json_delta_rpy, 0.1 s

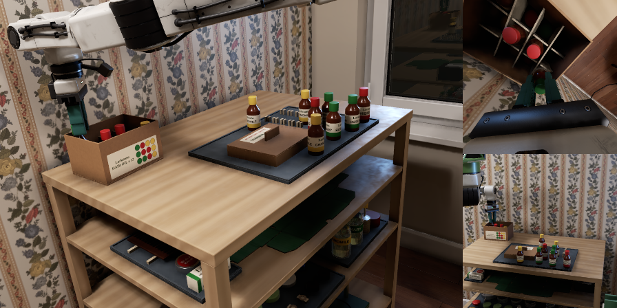R 967 189 116, 0 0 -100, -76 65 0, 23. Base. Camera 50 644 412, 64 -67 -38, -74 -66 -8

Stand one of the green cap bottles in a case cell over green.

{"arm": {"position": {"x": 0.1, "y": 0.4, "z": -5.5}, "grip": 0.00}}
